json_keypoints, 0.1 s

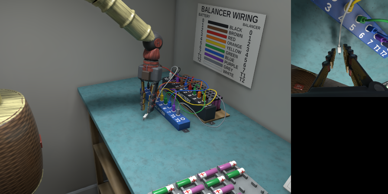R 646 -33 50, -15 -12 -98, 62 -78 0, 25. Base. Camera 239 -877 576, 38 80 -45, 90 -43 0
{"arm": {"points": [664.6, -18.6, 168.2, 632.6, -15.1, 50.5, 660.3, -50.2, 50.4]}, "base": [0.0, 0.0, 0.000]}

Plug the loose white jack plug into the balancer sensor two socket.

{"arm": {"points": [663.6, -18.3, 145.6, 632.7, -14.4, 27.6, 660.0, -49.8, 27.8]}}
